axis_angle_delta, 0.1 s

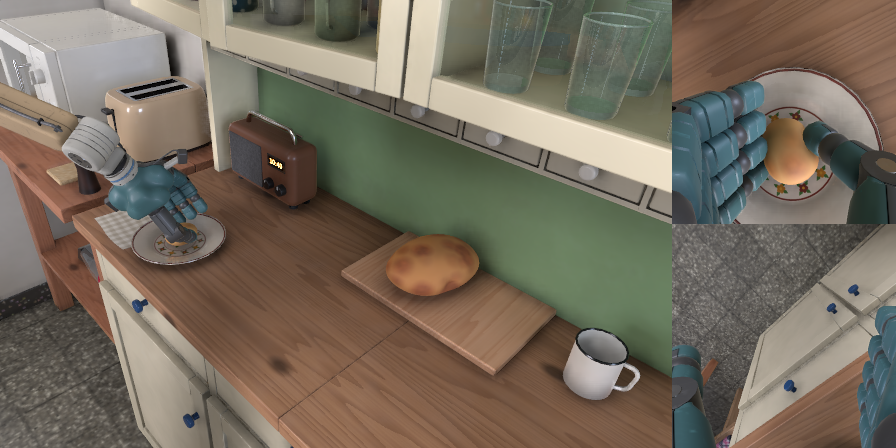R 662 -241 107, 0 0 -100, 0 100 0, 156, tips 0 -96 181, 43 93 184, 14 93 184, -14 93 184, -43 93 184. L 278 560 53, 42 35 -84, 36 -91 -20, 34, tips 0 32 180, 43 -28 183, 14 -28 183, -14 -28 183, -43 -28 183. Camera 584 -384 676, 2 84 -55, 100 0 3

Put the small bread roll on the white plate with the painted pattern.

right position: 0.0 0.0 0.0
left position: 0.0 0.0 -0.2; thumb: 0.0 0.0 0.0; index: 0.0 -0.1 0.0; middle: 0.0 -0.1 0.0; ring: 0.0 -0.1 0.0; little: 0.0 -0.1 0.0
